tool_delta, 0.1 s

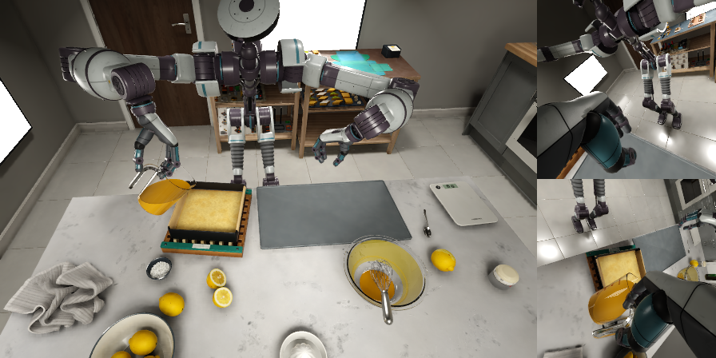R -352 603 668, -35 75 -56, 77 57 29, 43, tips 23 30 153, 29 92 154, 6 94 154. L 234 735 868, -1 100 1, 82 1 -57, 31, tips 21 -32 153, 30 -83 155, 6 -83 154. Base. Camera 913, 0 70 72, 100 0 0

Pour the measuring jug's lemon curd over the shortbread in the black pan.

R500511492509502496485t500531490i501482496m500486496 L501500500500500500499t500500500i500500500m500500500 B500500500
